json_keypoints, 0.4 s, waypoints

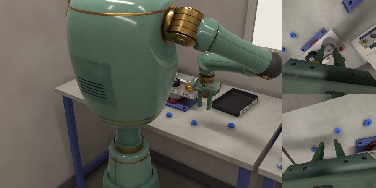R 297 -195 111, 0 0 -100, 0 100 0, 32. L 423 123 153, 0 0 -100, 80 59 0, 28. Base. Camera -816 -721 798, 70 55 -46, 61 -79 -3
{"right": {"points": [297.1, -195.5, 230.6, 296.8, -221.3, 110.5, 296.7, -169.7, 110.6]}, "left": {"points": [423.4, 122.9, 272.8, 442.8, 137.3, 152.8, 404.1, 108.7, 152.7]}, "base": [0.0, 0.0, 0.000]}

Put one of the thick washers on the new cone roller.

{"right": {"points": [296.9, -195.3, 230.6, 296.7, -221.2, 110.6, 296.6, -169.6, 110.6]}, "left": {"points": [422.9, 122.9, 260.0, 431.2, 129.0, 140.0, 415.0, 117.0, 140.0]}}
